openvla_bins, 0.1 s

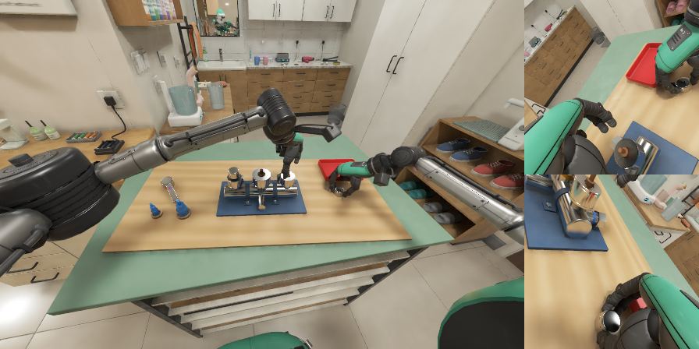R 268 56 604, -3 74 67, -71 -49 51, 22, tips 15 27 124, 24 65 126, 6 65 125, -10 43 56, -22 42 51. L 81 -24 509, -1 75 66, -42 60 -68, 63, tips 15 -7 124, 24 -86 125, 6 -86 125, -10 -40 66, -22 -39 60. Base. Head -11 36. Camera 1334, 2 -75 -67

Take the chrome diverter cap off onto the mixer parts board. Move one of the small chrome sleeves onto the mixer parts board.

127 128 129 128 129 129 21 126 112 135 130 137 132 129 135 132 128 128 128 128 128 128 127 136 137 128 128 128 130 128 123 128 128 133 128 128 133 128 128 128 128 128 128 128 128 128 128 128 128
